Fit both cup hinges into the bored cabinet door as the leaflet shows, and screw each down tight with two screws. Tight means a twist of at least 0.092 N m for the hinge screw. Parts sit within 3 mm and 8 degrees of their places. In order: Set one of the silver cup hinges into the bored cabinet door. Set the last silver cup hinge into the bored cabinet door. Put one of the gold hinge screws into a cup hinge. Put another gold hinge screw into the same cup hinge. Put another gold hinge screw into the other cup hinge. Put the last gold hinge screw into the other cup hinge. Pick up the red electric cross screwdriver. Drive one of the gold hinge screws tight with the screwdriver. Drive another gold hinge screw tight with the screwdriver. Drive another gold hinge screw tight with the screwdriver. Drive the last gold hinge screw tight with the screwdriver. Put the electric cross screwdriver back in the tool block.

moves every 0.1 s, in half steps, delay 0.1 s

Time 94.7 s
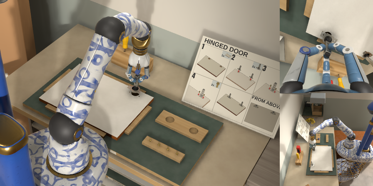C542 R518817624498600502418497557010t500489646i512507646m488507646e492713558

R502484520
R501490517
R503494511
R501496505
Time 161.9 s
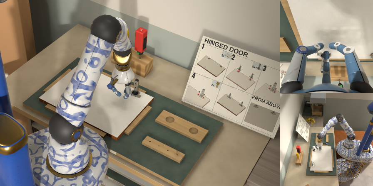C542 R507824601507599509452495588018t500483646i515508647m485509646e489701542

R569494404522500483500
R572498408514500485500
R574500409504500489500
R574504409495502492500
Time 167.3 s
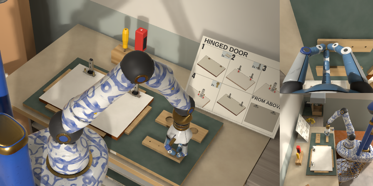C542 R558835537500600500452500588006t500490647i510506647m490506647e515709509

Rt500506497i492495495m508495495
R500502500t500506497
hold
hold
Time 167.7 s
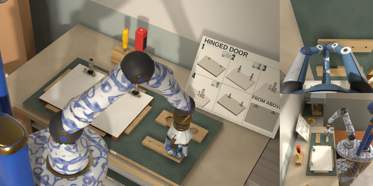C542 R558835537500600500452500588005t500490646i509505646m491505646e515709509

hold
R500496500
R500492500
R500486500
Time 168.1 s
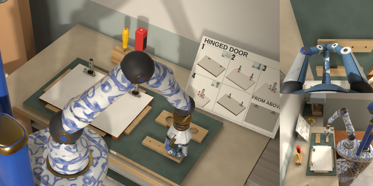C542 R558834537500600500452500588004t500490646i509505646m491505646e515709509

R499482502
R498476503
R493472508
R483472525
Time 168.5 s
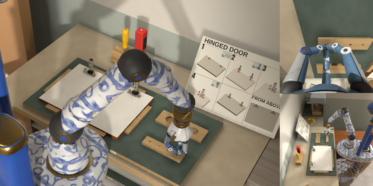C542 R557829538501600500452500588004t500490646i509505646m491505646e511706509

R470476542
R458480559499500502500
R448484571
R440488581
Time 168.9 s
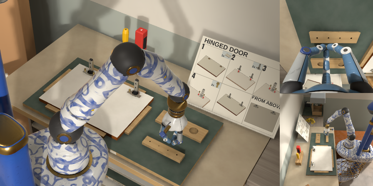C542 R550825548500600500452500588004t500490646i509505646m491505646e506702515

R437492586
R435494589
R434496591
R435498589
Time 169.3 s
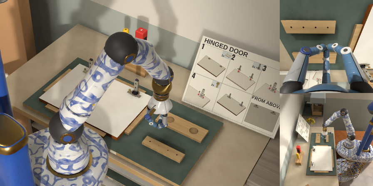C542 R536823568500600500452501588004t500490646i509505646m491505646e501701525

R435502589
R435506589
R436508590
R449512593
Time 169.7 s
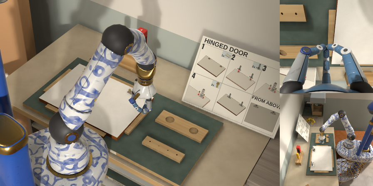C542 R521824588500600499452501588004t500490646i509505646m491505646e499704537

R465514593
R493514585
R518514571
R527512556
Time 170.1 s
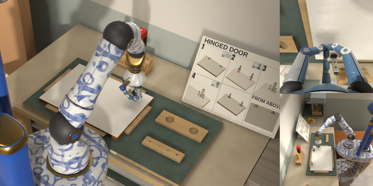C542 R516827607500600499452500588004t500490646i509505646m491505646e502712549

R523510544
R515506530
R510504518
R505502508i493497496
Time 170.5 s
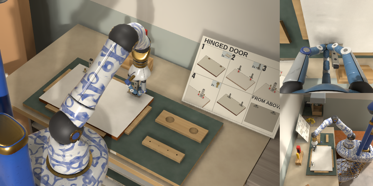C542 R520829616500600500452500588004t500490646i509505646m491505646e504717554

hold
R500498500
hold
hold
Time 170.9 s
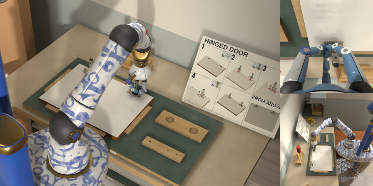C542 R521829617500600500452500588004t500490646i509505646m491505646e504717554

hold
hold
hold
R501504498
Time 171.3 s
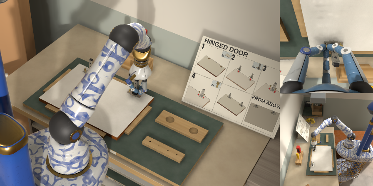C542 R521829617500600500452500588004t500490646i509505646m491505646e504717554

R500506496
R499506497
R500504500
R500504500
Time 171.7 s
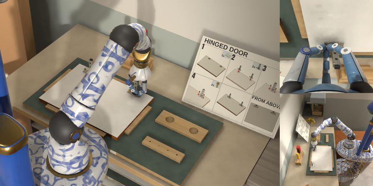C542 R521831616500600500452500588004t500490646i509505646m491505646e504718554

R500504500
R500504500
hold
R500502500
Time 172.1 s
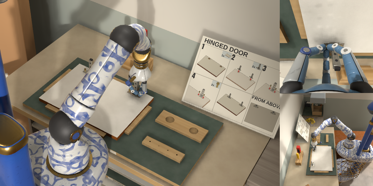C542 R521831616500600500452500588004t500490646i509505646m491505646e504718555

R500504500
hold
R501502498
R501502498
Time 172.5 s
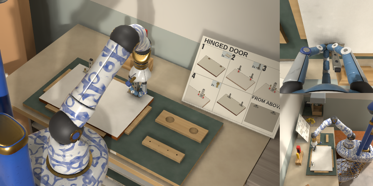C542 R521832616500600500452500588004t500490646i509505646m491505646e505718555

R500502500i494497497
R500502500
R500500500
hold
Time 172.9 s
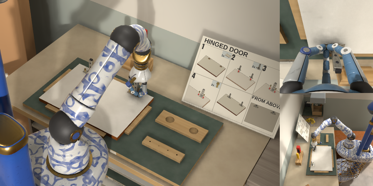C542 R521833616500600500452500588007t500489646i510506646m489505646e505719555

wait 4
Ri495496497
Rt500502499i497498499m503498499
Rt500499500i500501500m499500500
Ri501501500m499501500
Rt500499500i501501500m499501500
Rt500498500i502501500m498501500
Rt500497500i502501500m498501500
hold
Rt500498500i502501500m499501500
R500492500i502501500m499501500
R500484500t500499500
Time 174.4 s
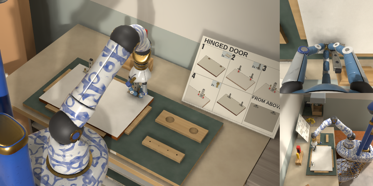C542 R521831616500600500452500588014t500485646i513508646m487507646e505718555

R499470497
R498454496
R495438492
R493426489t500499500
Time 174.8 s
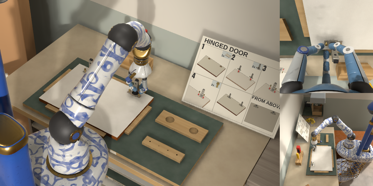C542 R520820615500600500452500588015t500485646i513508646m487507646e502713551

R490412482
R488398481t500499500i501501500m499501500
R488406500511510497500t500493500i506503500m494504500
R491432530528524491500t500488500i511506500m489507500
